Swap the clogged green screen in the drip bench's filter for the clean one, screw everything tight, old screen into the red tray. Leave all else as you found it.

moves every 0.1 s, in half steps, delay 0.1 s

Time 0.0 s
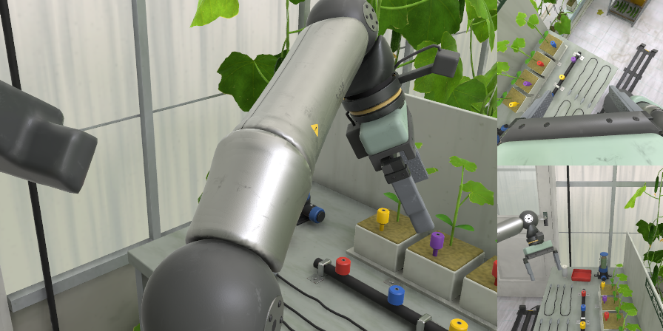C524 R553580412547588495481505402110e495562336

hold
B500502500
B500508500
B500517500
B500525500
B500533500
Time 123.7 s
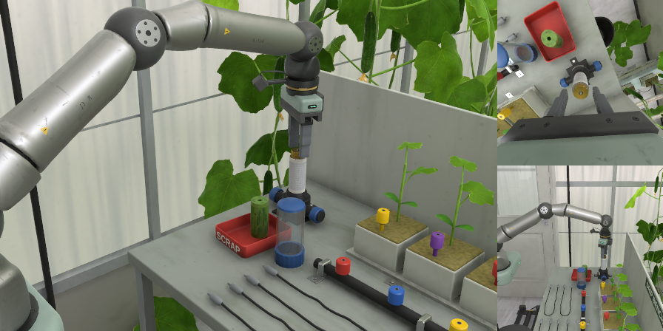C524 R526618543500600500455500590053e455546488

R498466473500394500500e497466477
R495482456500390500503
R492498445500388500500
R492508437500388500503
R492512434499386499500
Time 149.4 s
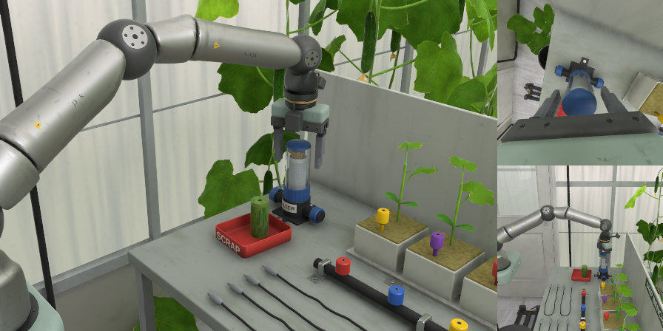C524 R526625544500600501591500458078e449554497

R499424499e497482492
R491426495504496496500
R487434485508492491500
R475454476514488486500
R470474471517486480500
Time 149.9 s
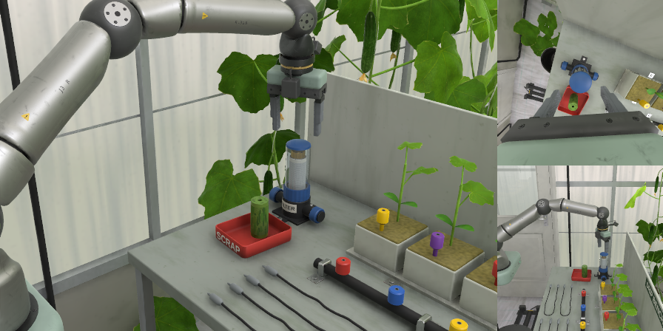C524 R524607541505600505592497462078e444545494

R464480465518484476500
R465482467517484477500
R473488471512486481500
R480492478511490486500
R488496489505496491500
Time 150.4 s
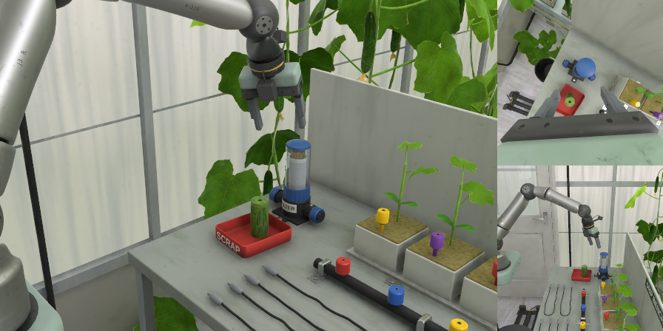C524 R515602533522595522595484473078e425523483

hold
R500502500500500500500
R500500500
hold
hold
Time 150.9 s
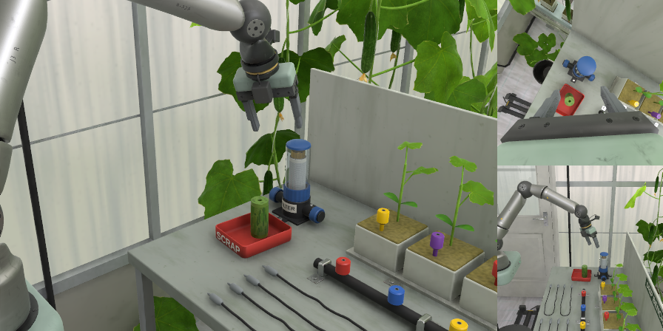C524 R514601532525594525595482474078e422520480

hold
hold
hold
hold
hold
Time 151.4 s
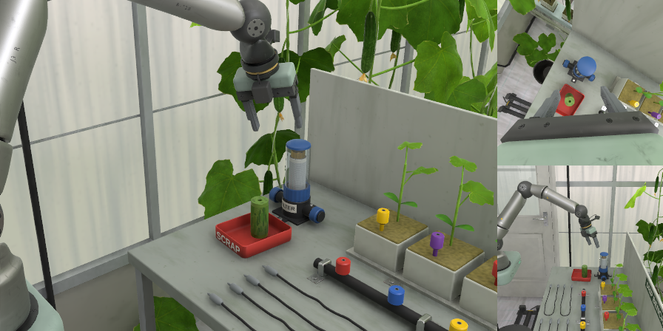C524 R514602532524594524595482474078e422520480

hold
hold
hold
hold
hold
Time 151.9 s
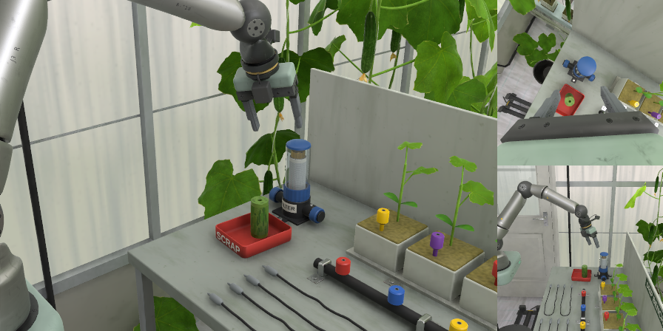C524 R514602532524594524595482474078e422520480

done
